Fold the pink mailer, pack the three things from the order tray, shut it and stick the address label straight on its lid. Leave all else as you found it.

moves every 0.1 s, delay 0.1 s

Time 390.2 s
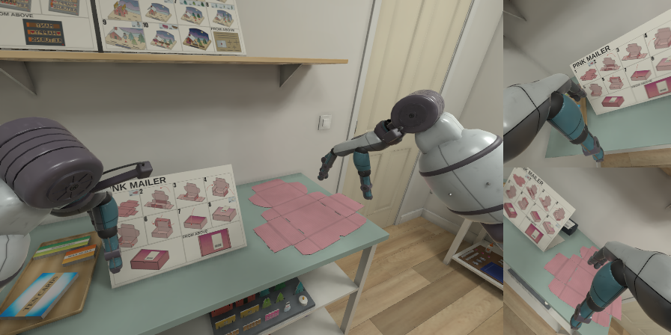C525 R565578386501600499439501579119t521486652i530630654m506630655e642597306 L424583333500600499561500421119t521514652i530370654m506370654e371587242 E463525

hold
B500499500
B499497499
B499495498
B498492497
B498489497
B497485496
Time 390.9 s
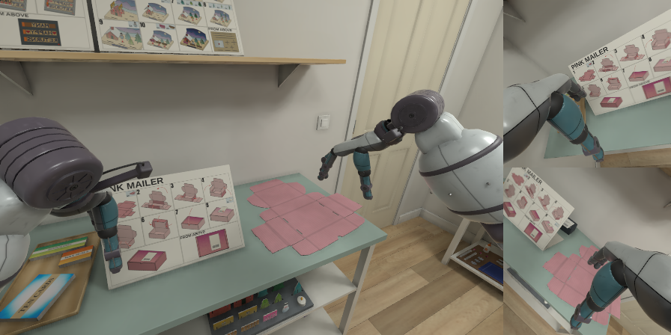C525 R565578386501600500439501579119t521486652i530630654m506630655e643597306 L424583333500600500561499421119t521514652i530370654m506370654e372587242 E463525

B496483495
B495480494
B495478494
B495476493
B494473492
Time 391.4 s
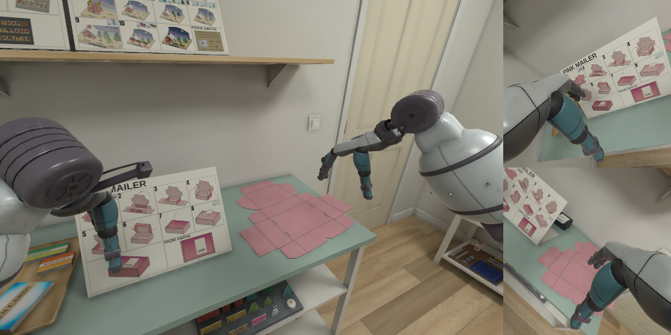C525 R565578386501600500439501579119t521486652i530630654m506630655e643597306 L424583333500600499561499421119t521514652i530370654m506370654e371587242 E463525

B493471491
B493469491
B492467491
B492465490
B492464490
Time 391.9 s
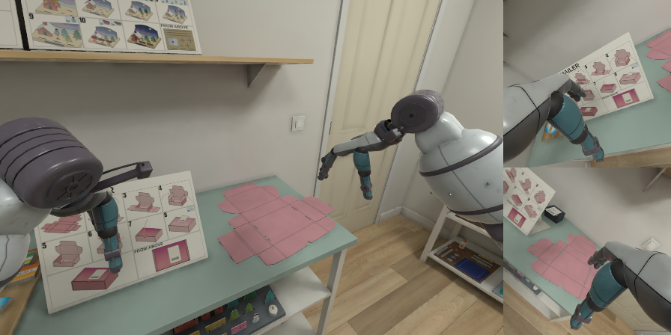C525 R565578386501600500439501579119t521486652i530630654m506630655e642597306 L424583333500600499561499421119t521514652i530370654m506370654e371587242 E463525

B492463489
B491462489
B490460488
B490459488
B491459488
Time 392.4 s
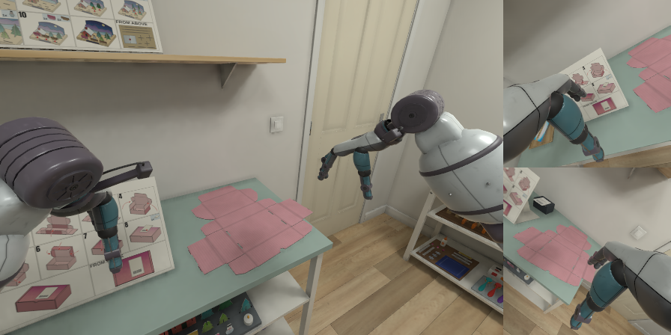C525 R565578386501600500439501579119t521486652i530630654m506630655e643597306 L425584333500600499561499421119t521514652i530370654m506370654e372587242 E463525

B491459488
B490458488
B490458487
B490458487
B490459488
